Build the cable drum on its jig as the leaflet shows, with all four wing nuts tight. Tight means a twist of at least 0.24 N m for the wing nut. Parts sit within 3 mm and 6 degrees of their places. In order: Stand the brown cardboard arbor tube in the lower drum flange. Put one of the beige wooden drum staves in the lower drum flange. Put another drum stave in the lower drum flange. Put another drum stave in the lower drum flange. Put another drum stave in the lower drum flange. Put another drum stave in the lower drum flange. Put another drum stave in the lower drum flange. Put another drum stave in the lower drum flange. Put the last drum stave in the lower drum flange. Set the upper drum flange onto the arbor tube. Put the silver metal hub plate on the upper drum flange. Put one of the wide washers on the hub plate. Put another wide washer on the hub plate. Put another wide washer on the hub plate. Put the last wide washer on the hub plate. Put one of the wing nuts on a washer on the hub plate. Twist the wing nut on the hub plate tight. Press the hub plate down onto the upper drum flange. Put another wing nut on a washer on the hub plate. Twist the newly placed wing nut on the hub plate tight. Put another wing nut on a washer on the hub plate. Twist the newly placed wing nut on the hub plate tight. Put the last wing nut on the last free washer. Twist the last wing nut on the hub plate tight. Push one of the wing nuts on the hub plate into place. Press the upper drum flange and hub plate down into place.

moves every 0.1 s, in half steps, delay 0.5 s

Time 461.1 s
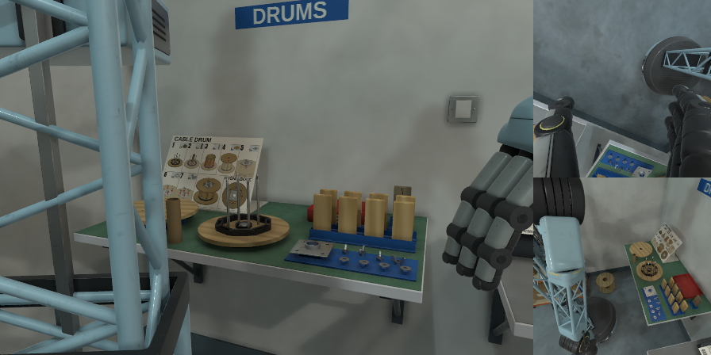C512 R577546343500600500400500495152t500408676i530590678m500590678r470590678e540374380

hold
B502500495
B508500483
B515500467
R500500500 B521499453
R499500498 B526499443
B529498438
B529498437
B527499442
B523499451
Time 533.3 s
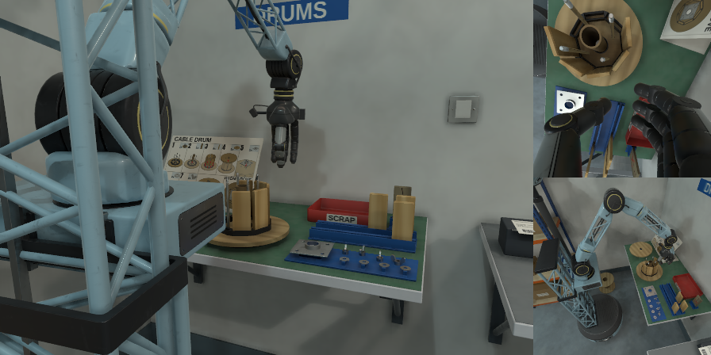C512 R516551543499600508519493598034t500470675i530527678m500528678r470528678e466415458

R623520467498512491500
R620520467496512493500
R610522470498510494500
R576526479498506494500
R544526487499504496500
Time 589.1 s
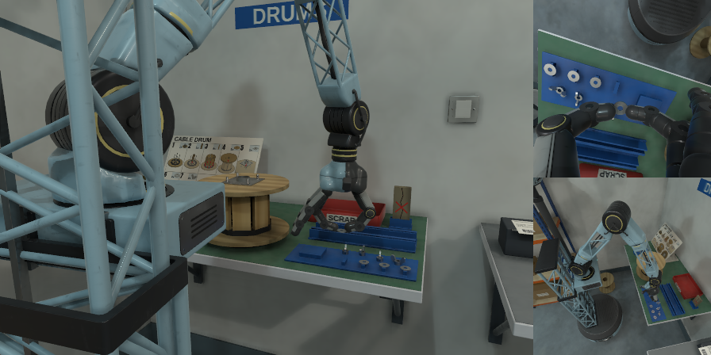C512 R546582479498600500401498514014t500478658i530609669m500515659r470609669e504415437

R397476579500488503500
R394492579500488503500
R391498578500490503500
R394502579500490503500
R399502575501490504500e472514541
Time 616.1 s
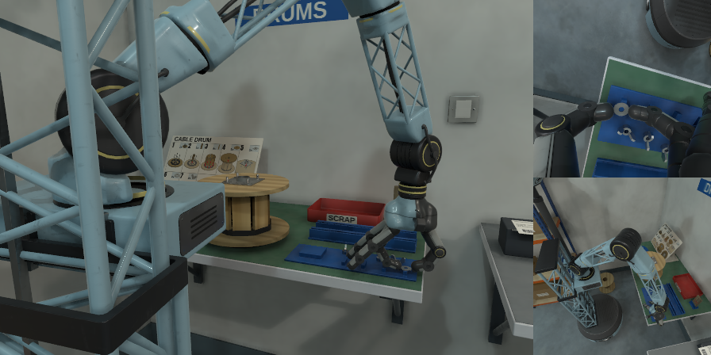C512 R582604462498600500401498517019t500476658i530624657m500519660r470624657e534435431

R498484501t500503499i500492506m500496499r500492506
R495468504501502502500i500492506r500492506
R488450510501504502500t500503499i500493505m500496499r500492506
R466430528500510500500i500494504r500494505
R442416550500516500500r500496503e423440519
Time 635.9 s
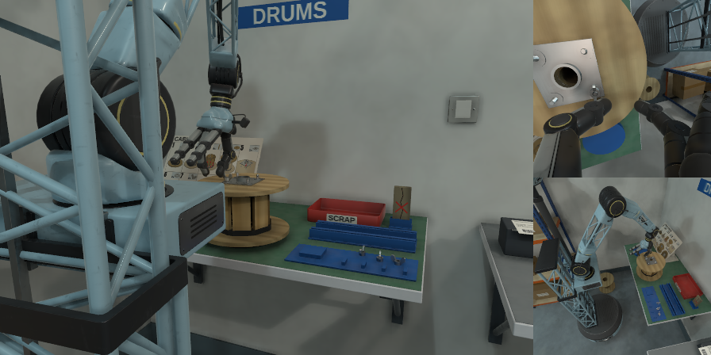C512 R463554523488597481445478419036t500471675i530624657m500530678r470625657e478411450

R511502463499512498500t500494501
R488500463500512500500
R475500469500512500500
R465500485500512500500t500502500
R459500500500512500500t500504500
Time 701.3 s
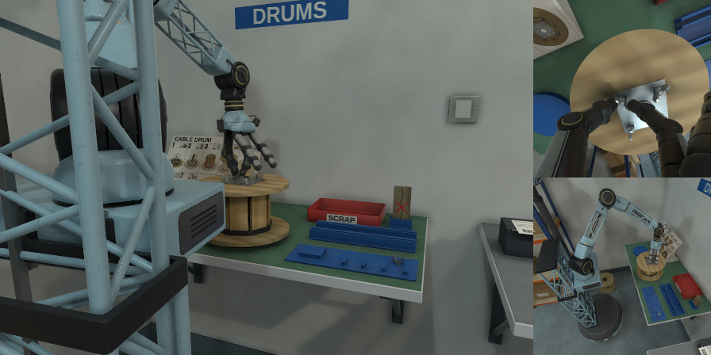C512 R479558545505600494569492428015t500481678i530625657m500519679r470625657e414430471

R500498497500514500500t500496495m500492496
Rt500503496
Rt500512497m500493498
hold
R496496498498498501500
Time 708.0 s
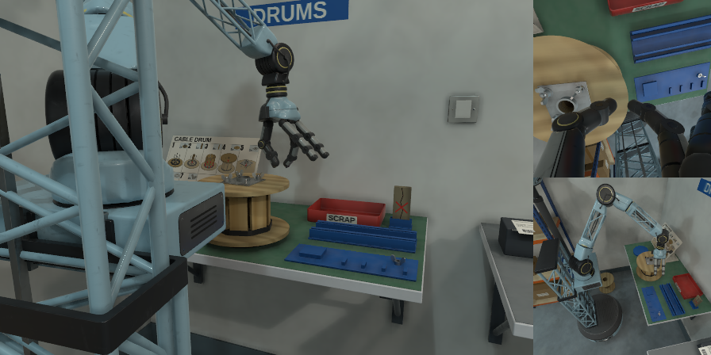C512 R514549521506600495583492445017t500479676i530625657m500519678r470625657e435417462

R570542450502460499500
R568542450502462499500
R568540450500462500500
R569540452500460500500e573516492
R569540452502460499500e574518489
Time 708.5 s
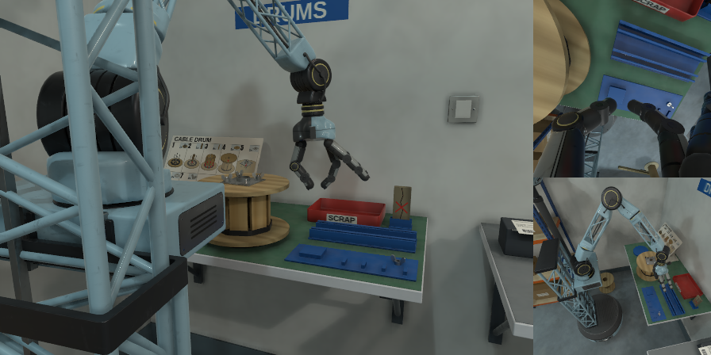C512 R537562504507600498599493488017t500479676i530625657m500519678r470625657e459415461

R566540451502462499500
R568540450500462500500
R568540450500462500500
R569542452501460502500
R570544450501460502500
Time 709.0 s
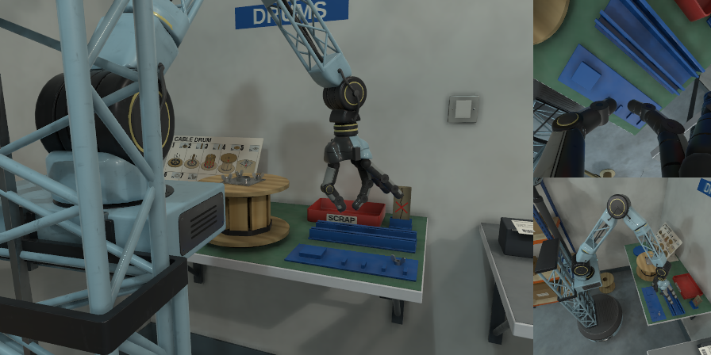C512 R556573491507600501596493526017t500479676i530625657m500519678r470625657e481419458

R560544456502466499500
R538538471502478499500
R517526486502490499500
hold
R502502499500500500500
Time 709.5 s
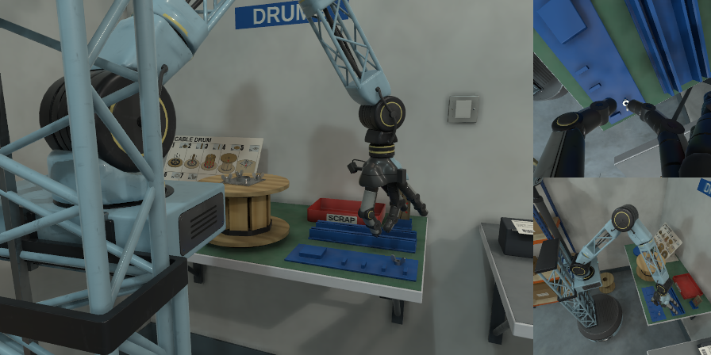C512 R574585478506600504580493560017t500479676i530625657m500519678r470625657e504424451

hold
hold
R500516500t500503500m500497500
R501532502500498500500t500504500m500496500
R501536502t500504500m500496500
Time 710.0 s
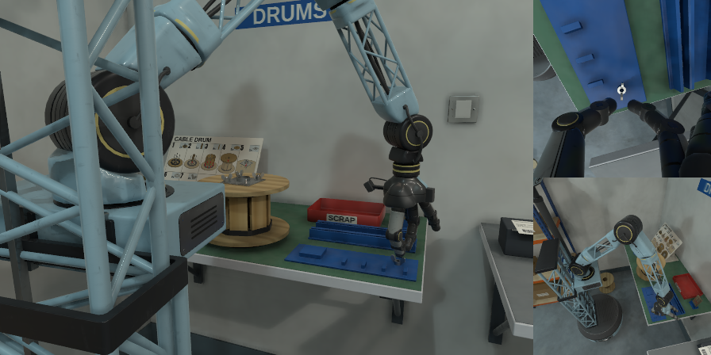C512 R584593471505600505567493574017t500479676i530625657m500519678r470625657e517430446

R501526502t500504500m500496500
R499514498t500504500m500496500
Rt500504500m500496500
R500500500t500504500m500495500
Rt500504500m500495500
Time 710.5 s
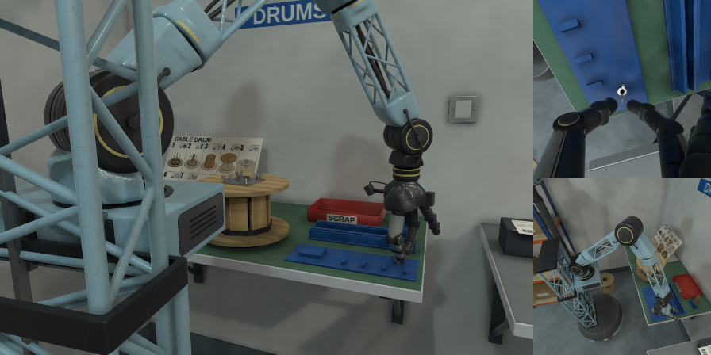C512 R584597471505600505567493574013t500481676i530625657m500517678r470625657e520432447

Rt500501500m500498499
R500498500t500505498i500496504m500492496r500496504
R500494500t500509496i500493506m500485493r500493506
R500486500t500510495i500493506m500484492r500493506
R497466500500502500500t500511495i500492506m500483492r500492506
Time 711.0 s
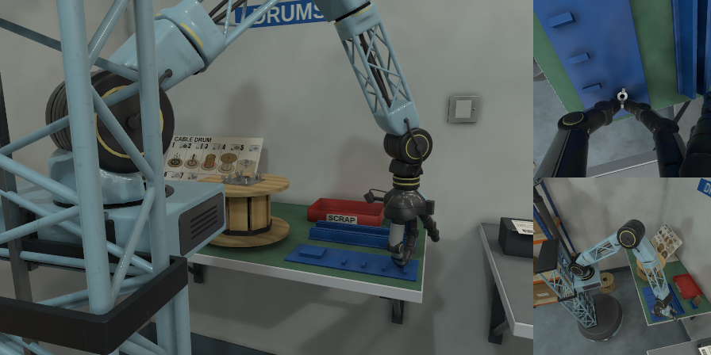C512 R584601471505600505566493574003t500486676i530625657m500512678r470625657e522435447

R493444504500504500500i500492506r500492506
R476416512500508500500i500492506r500492506
R461392519500514500500i500492505r500492505e413434498
R454380522500518500500i500492505r500492505e399430497
R448380525498520501500i500493504r500492504
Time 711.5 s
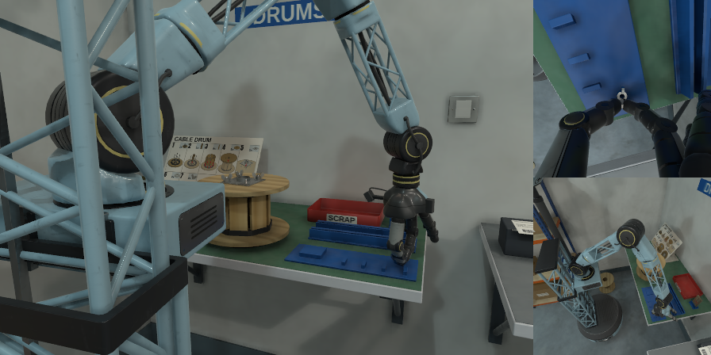C512 R584599471505600505566493574000t500488675i530619662m500510677r470619662e521434447

R442384530498522501500i500493504r500492504
R433390534498522501500i500494503r500493503
R418408541498522501500i500495502m500484493r500493503e420450459
R406430546498524501500e438456452
R395456549498524501500i500496502e438468471
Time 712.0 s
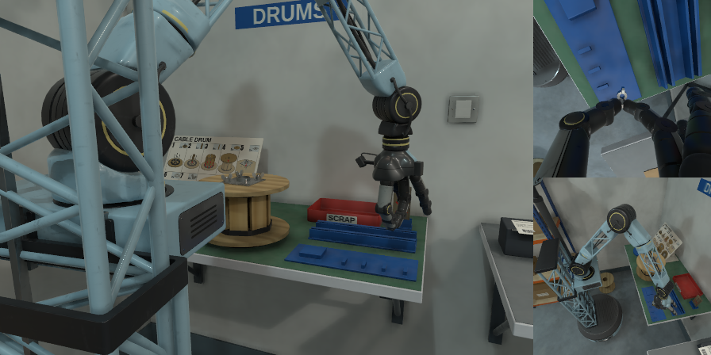C512 R578578474506600506572492568000t500488675i530608670m500510677r470608670e503419445

R383476556498522501500
R376492560498520501500
R377498559498520501500
R379500557498520501500
R379500560500520503500
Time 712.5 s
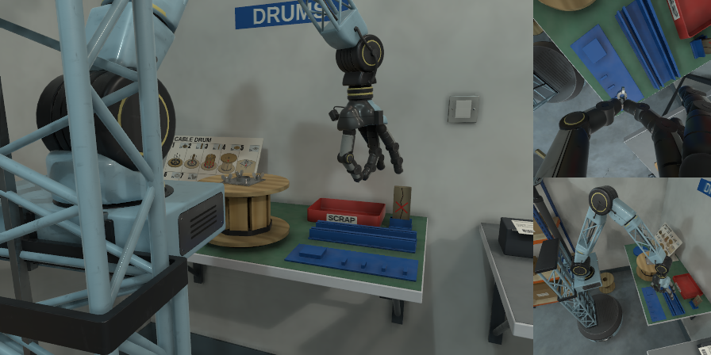C512 R557549484507600504586492550000t500488675i530598675m500510677r470596675e479403435

R379500557501520502500
R381500556500520500500
R382500555500518500500
R390504551501518502500
R419512537501514502500
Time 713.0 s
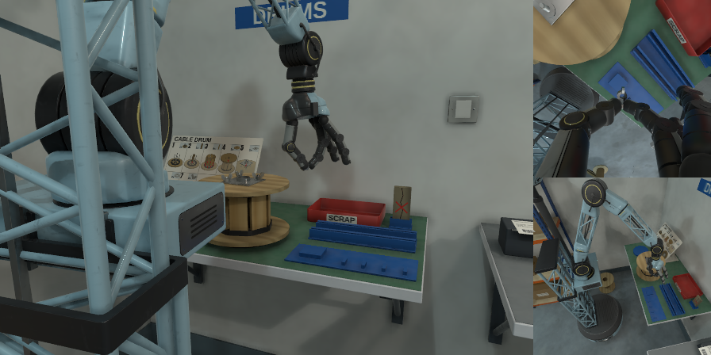C512 R525546500508600502595492531000t500488675i530595676m500510677r470595676e461400435

R452518524500508503500
R479516512
hold
hold
hold
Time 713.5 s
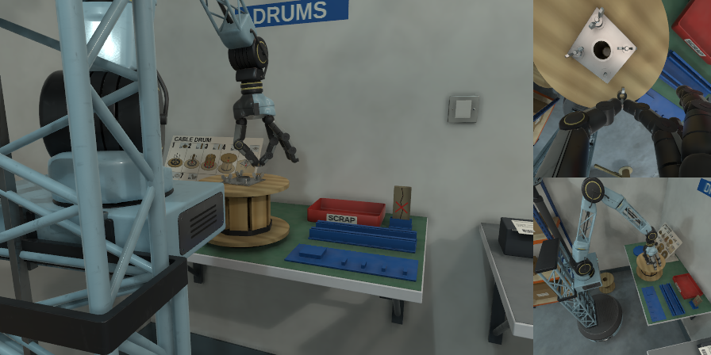C512 R495546514508600501599492515000t500488675i530595676m500510677r470595676e446400438

R503514500503500500500
R502526499506500501500
R502528499504500502500
R502524499504500502500
R502520499
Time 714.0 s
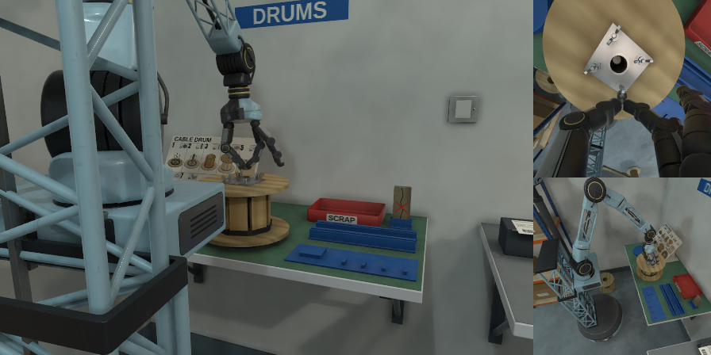C512 R486549518507600500599493509000t500488675i530595676m500510677r470595676e444402441

R502516499
R500514500
R500512500
R500506500
hold
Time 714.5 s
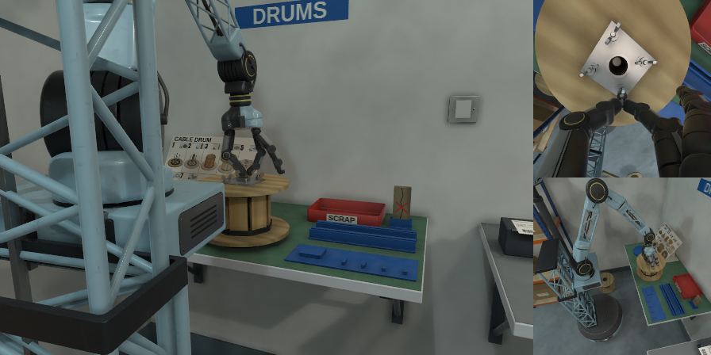C512 R486554518506600503599494509000t500488675i530595676m500510677r470595676e445403443

hold
Rt500506498m500492497
Rt500500499m500499500
Rt500499500m500501500
hold
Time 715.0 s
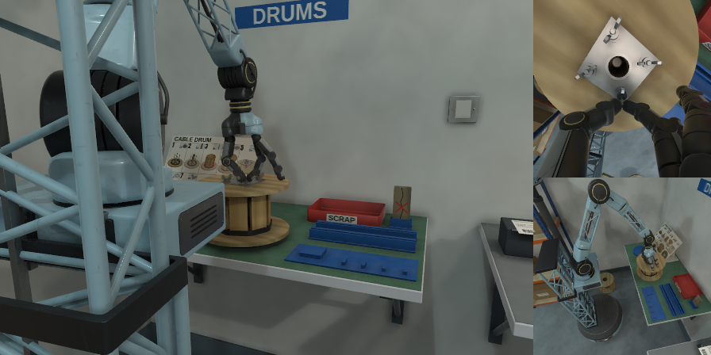C512 R486558518506600504599494509000t500488675i530595676m500510677r470595676e445404446

Rt500499500m500501500
hold
Rt500495500i500502499m500505500r500502499
Rt500490500i500515491m500509500r500514493
Rt500488500i500518489m500511500r500520489
Rt500488500i500519488m500512500r500519488
Rt500489500i500516489m500511500r500515489
Rt500493500i500511492r500510492
Ri500507495r500507495
hold
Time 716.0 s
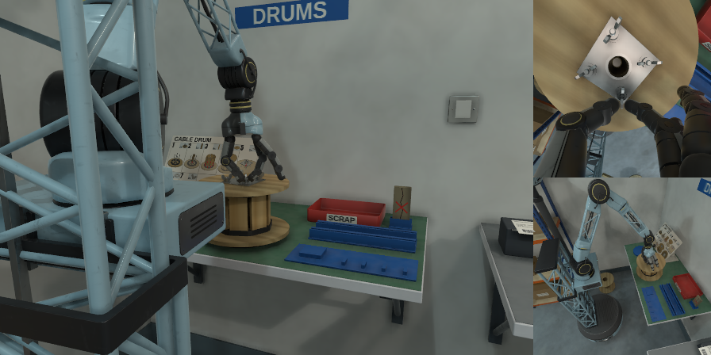C512 R486558518506600504599494509007t500483676i530596676m500514678r470596675e445404446

R505496493498500494500i500501499r500502498
R516488482496500485500i500501499
R534482478496500480500i500502498
R554484484499500477500
R559490506500500482500
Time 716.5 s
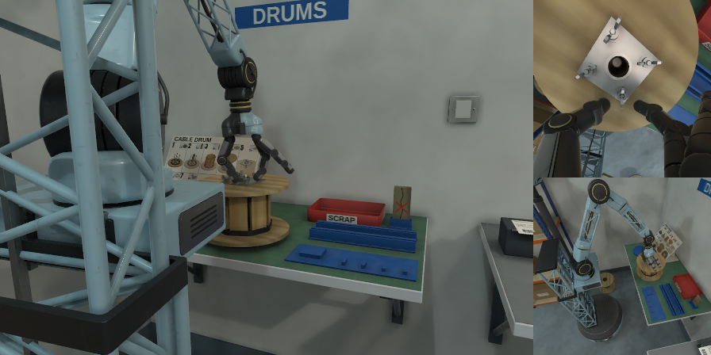C512 R486558518506600504599494509038t500468676i530623658m500530678r470623659e445404446

R546496535i500503497
R523500541
R499500524
R479498499499496498500
R466500481500488500500
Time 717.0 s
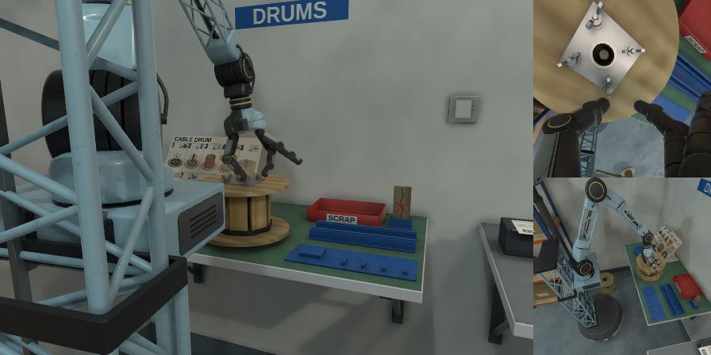C512 R493555514518598503598481509039t500467676i530623659m500530678r470624657e440404444

R462502485500482500500
R459500500500480500500
R461502522500480500500t500496501
R472502538500478500500t500495501
R493502545500478500500t500495501
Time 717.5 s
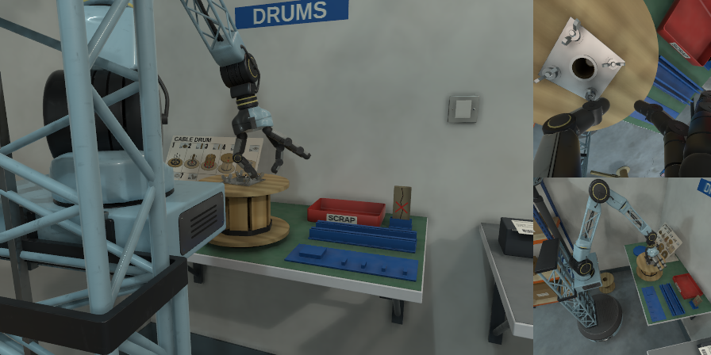C512 R497554520522597502597478510039t500467676i530622659m500530678r470625657e439406448

R510502544501480502500t500495501
R523502535501482502500
R535500521500480500500
R538500502502480499500t500502500
R536500484503480500500t500505500
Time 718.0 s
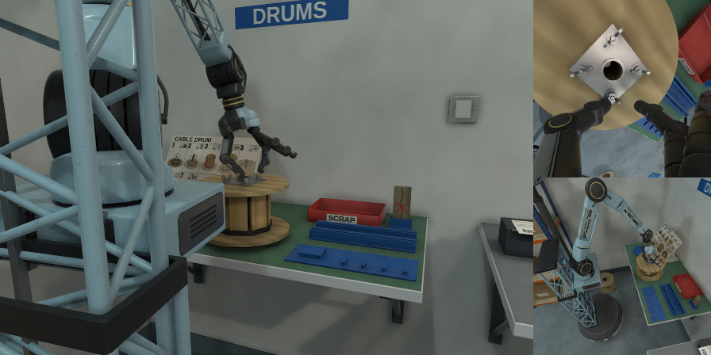C512 R488554523522597506593477528038t500469675i530622659m500530678r470625657e438405446

R523500468501480502500t500506500
R508500460500480500500t500505499
R487502462500478500500t500502499
R469502474500478500500
R460502489500480500500
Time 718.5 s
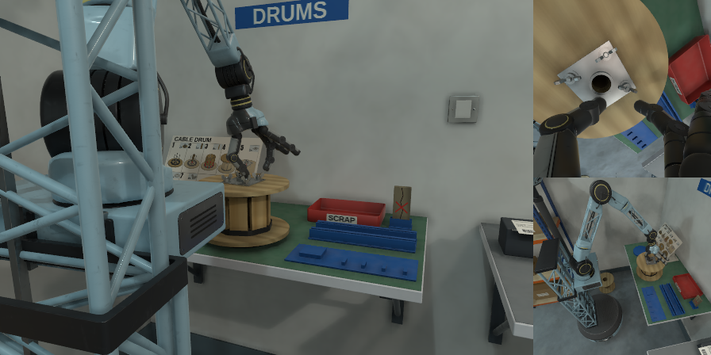C512 R494555530520597510586477545045t500462677i530622659m500530678r470625657e444406449

R457502507500480500500t500496501
R462500523500480500500t500495502
R474502537500480500500t500494502
R490502544500480500500t500495502
R510502544501480502500t500497501
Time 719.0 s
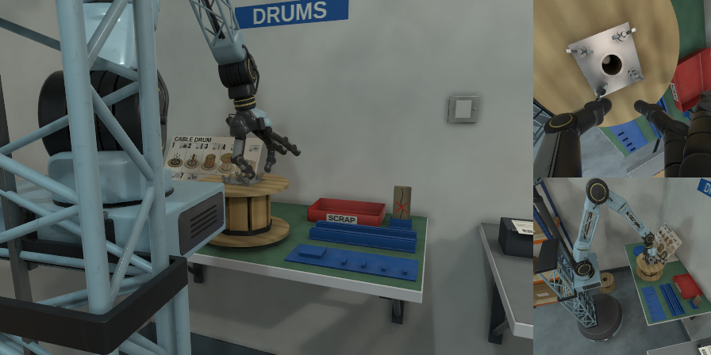C512 R495554523518597514577477559036t500471675i530622659m500530678r470625657e449402442

R527500533501480502500
R537500517501480502500t500502499
R536500499501480502500t500504499
R534500478500480500500t500504499
R522500464502480499500t500504499
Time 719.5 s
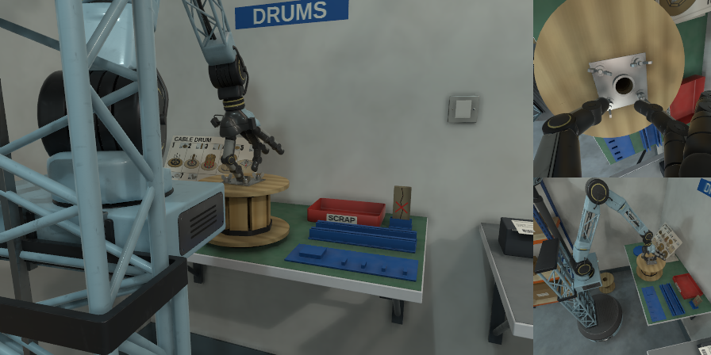C512 R486555527516597517564477573041t500466676i530622659m500530678r470625657e449403443

R503502459500480500500
R481502464500478500500
R464502475500478500500t500497500
R457502489500480500500t500496501
R454500507500480500500t500495501
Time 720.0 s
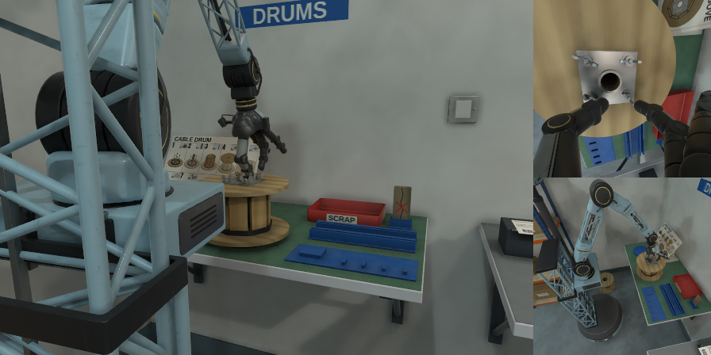C512 R493555531511598519548478585040t500467676i530622659m500530678r470625657e458404443

R461500524498480501500t500495501
R475500539500480503500t500496501
R494502543501480502500
R513502538501480502500t500501500
R524500527501480502500t500503500
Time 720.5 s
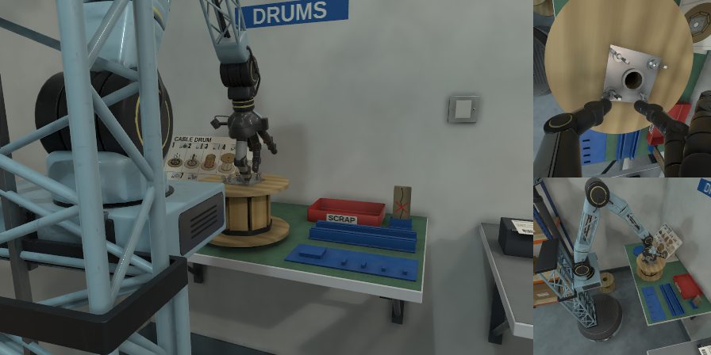C512 R488555524508597522531477592036t500470675i530622659m500530678r470625657e461401437

R537500511501480502500t500505499
R539500491502480499500
R531500475502480499500t500503499
R514502463501480502500
R500502459501480502500t500498501
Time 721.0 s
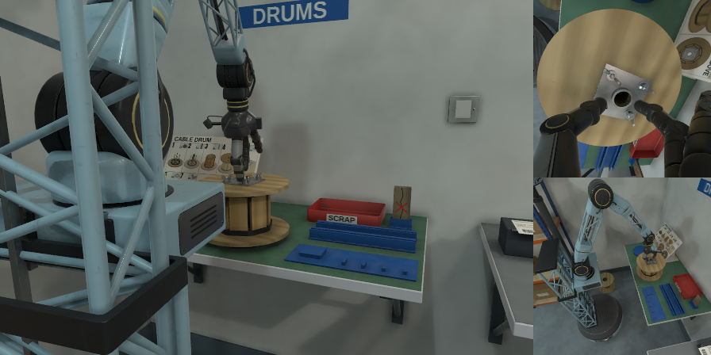C512 R483555532503598522513478597044t500462677i530622659m500530678r470625657e464403441

R481502464500480500500
R463502476500480500500t500495502
R463502486494478499500t500495502
R479502486487478497500t500495501
R496502488482478497500t500496501
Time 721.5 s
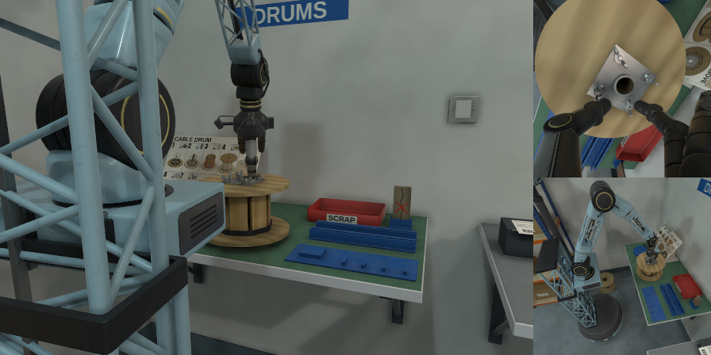C512 R490555530499597523495477597036t500471675i530622659m500530678r470625657e473403438

R511502491479478496500t500498500
R516502495483482495500t500501500
R510502500492492496500t500502499
R502500499
hold
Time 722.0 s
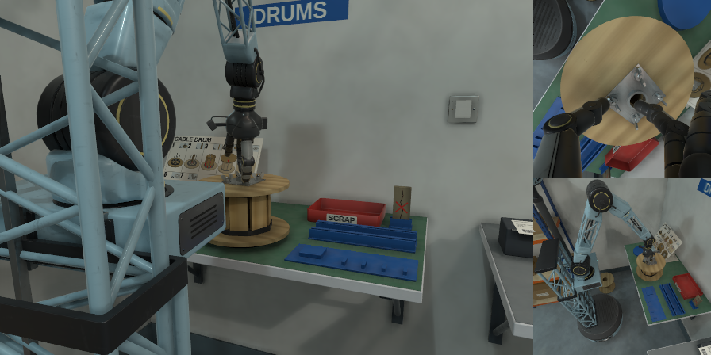C512 R484555524496598518475481595040t500467676i530622659m500530678r470625657e473402435

hold
Rt500514501m500492501
hold
Rt500514500m500491500
Rm500491499
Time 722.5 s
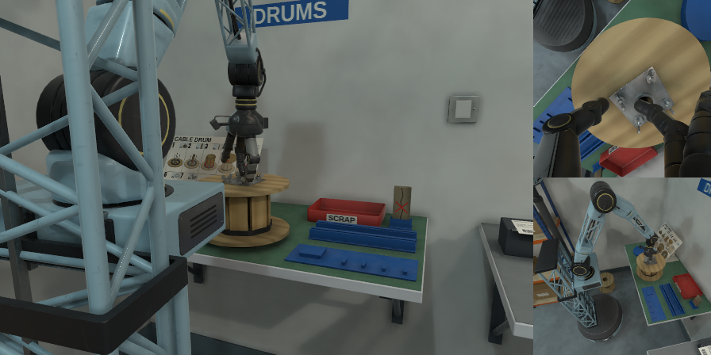C512 R486556522497600507463493593040t500467676i530622659m500530678r470625657e474404439

Rt500504499m500494499
hold
hold
hold
hold
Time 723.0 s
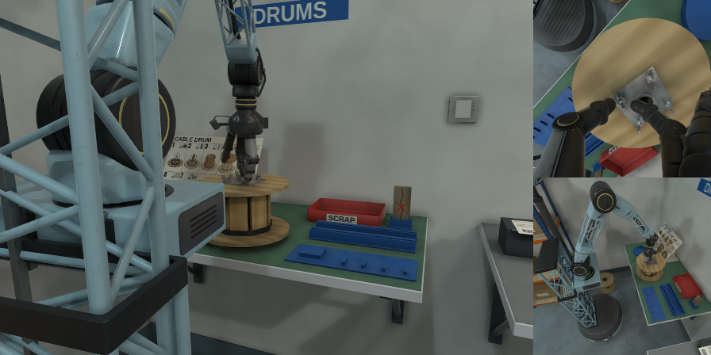C512 R486556522497600507463493593020t500479677i530622659m500523679r470625657e473404439

R502506499
R502510496501500502500
R502510496
R502506499500504500500
R500504500500528500500
R498502501500554500500
R497500500500564500500
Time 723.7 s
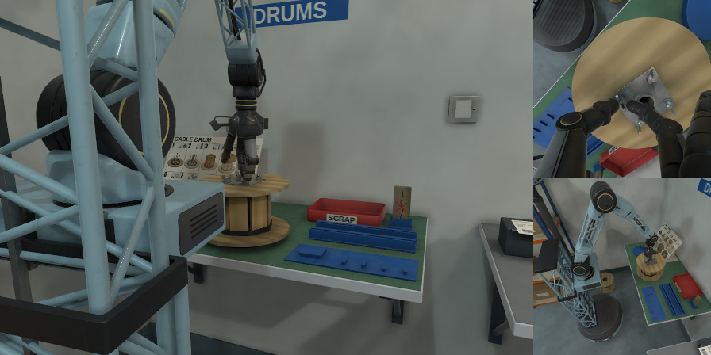C512 R486557522497600507463492593011t500483676i530622659m500517678r470625657e474404439

R497500500500564500500
R498500501499566498500m500499500
R500500500499566498500t500501500m500498500
R497500500500566497500t500502500
R497500500502566499500t500503500m500497500
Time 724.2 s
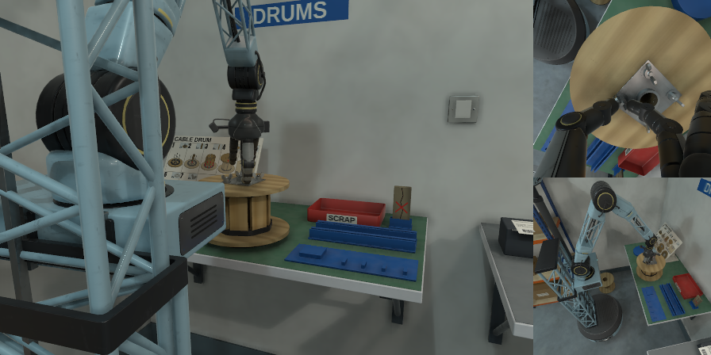C512 R486558522499600508489492599011t500483676i530622659m500517678r470625657e472404440

R498500501500566500500t500504500
R498500501500562500500t500504499m500497499
R498500501499548498500
R498500501499534498500
R500500503500528500500
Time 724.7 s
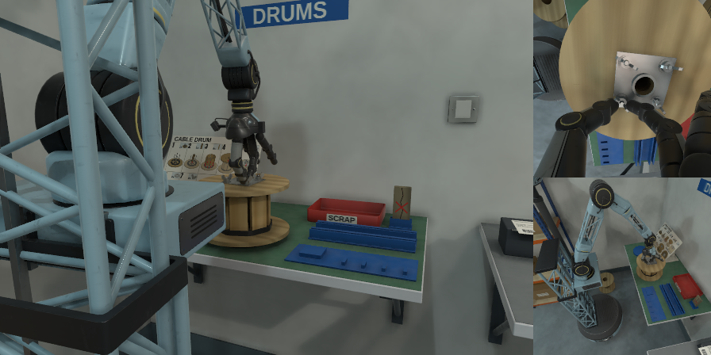C512 R486558522503600507544492590011t500482676i530622659m500517678r470625657e462403442

R501500502500528500500
R501500502500528500500t500500499i500502498m500499499
R500500503500526500500t500501498m500498498
R501500502502526499500m500497498
R501500502502528499500t500503497m500495497
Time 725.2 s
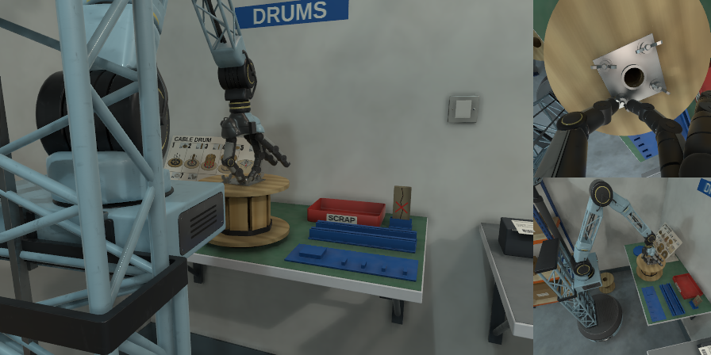C512 R486558521506600504581492557011t500483677i530622659m500518679r470625657e454404445

R498498501500528500500t500505498m500495498
R500498503499528498500t500507498m500494498
R501498502499528498500
R498498501500528500500
R501498502500528500500
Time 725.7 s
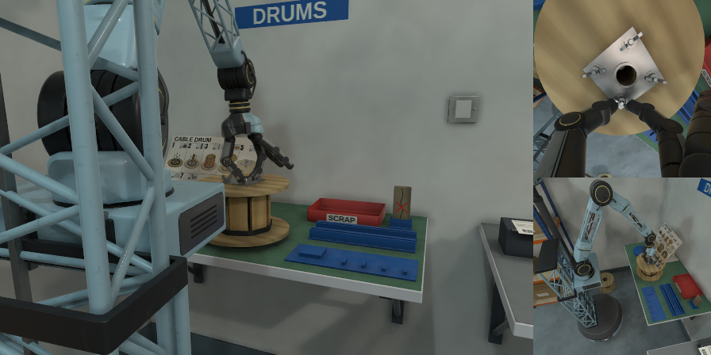C512 R486558521507600503594492533013t500482676i530621660m500518678r470625657e451405446

R501498502500528500500
R501498502500528500500
R501498502500530500500t500501500i500502499m500498500
R501498502502530499500t500502500m500496500
R501500502502526499500t500504500m500494499
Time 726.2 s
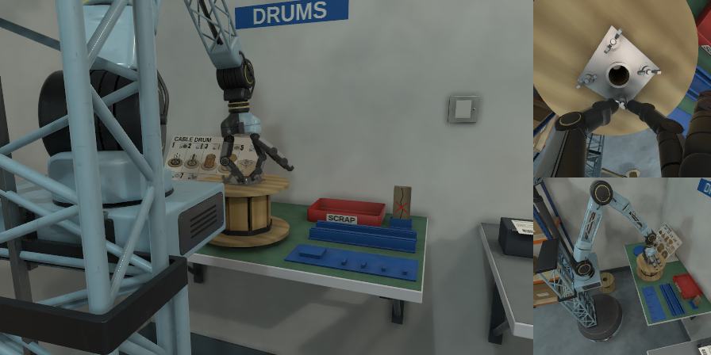C512 R486558521508600500599492507012t500482676i530621660m500518678r470625657e447406448

R501500502500518500500t500505499m500492498
Rt500507498m500491497
Rt500508497m500489496
hold
R503500500500498500500
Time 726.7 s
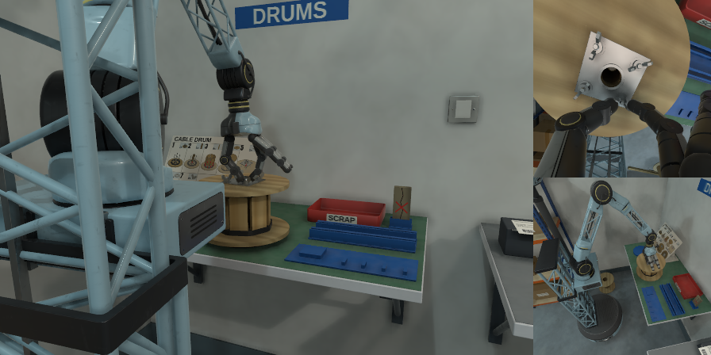C512 R485558522508600499598492484014t500481676i530622660m500519679r470625657e444407450

R503500500500474500500
R503498500500452500500
R503494500500444500500t500501499m500499499
R500486500500446500500t500501499
R497474500500458500500m500504500
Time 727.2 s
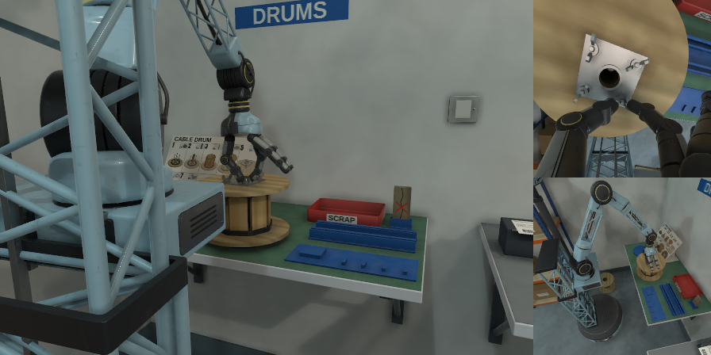C512 R485558522508600498597492478013t500482677i530623659m500518679r470625657e443407450

R493468504501466502500t500501499m500502500
R482480510501448502500
R476494512500426500500t500499500
R472500513500414500500t500499501
R470500517498408501500
